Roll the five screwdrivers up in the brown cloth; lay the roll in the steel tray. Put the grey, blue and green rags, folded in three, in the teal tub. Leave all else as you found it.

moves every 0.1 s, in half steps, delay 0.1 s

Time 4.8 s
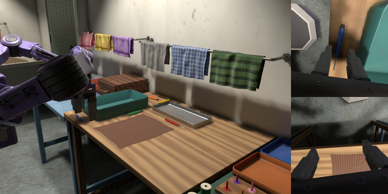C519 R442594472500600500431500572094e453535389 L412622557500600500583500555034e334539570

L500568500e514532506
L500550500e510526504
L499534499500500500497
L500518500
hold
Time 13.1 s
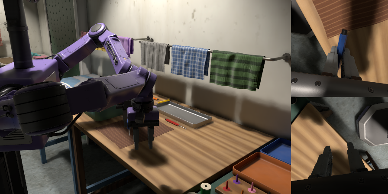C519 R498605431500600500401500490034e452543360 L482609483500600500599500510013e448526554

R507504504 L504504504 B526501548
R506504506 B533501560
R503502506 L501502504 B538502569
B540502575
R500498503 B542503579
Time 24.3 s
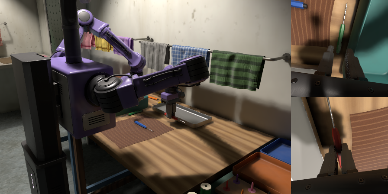C519 R531625541500600500421500439013e541548461 L487615573495600506440493579027e423510584

R415480458e497478480
R398484453e493472487
R391490454e491472494
R394494460e490478507
R401502472
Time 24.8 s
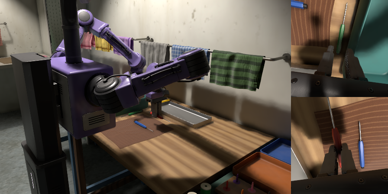C519 R508621531501600500421501439013e540541457 L487615573495600506440493579027e423510584

R407510487
R412522498
R421530506
R442532507e489510551
R463532506e495518537
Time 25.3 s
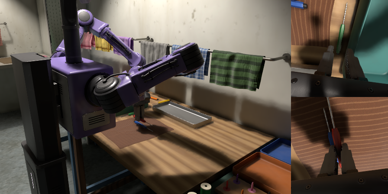C519 R491625530500600500421500439013e537538466 L487615573495600506440493579027e423510584

R483532503
R493532501
R497530500
R497528500
R499520501
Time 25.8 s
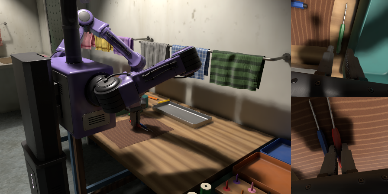C519 R487632531500600500421500439013e537542472 L487615573495600506440493579027e423510584

hold
hold
hold
R500498500500500500510
R500498500500500500507
hold
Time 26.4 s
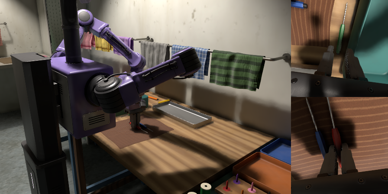C519 R487634531500600500421500439019e537543473 L487615573495600506440493579027e423510584

hold
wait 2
R500498500
R501482499
R501464499e500484486
R501454496e500478480
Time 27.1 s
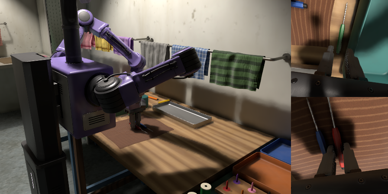C519 R487632531500600500421500439020e536542472 L487615573495600506440493579027e423510584

R507454493500500500505e500476475
R525454480e507480453
R548456466500500500505e515486428
R573460451e519494401
R589464444e518502388
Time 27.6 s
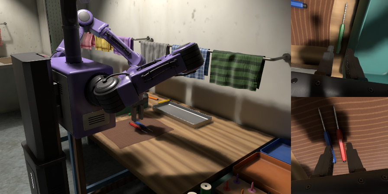C519 R491623528500600500421500439030e538538464 L487615574496600506440493579027e423510584

R593472446e513512390
R592478453499500499504e506516402
R592484464e502518418
R595486472e500520432
R600488481e500520446
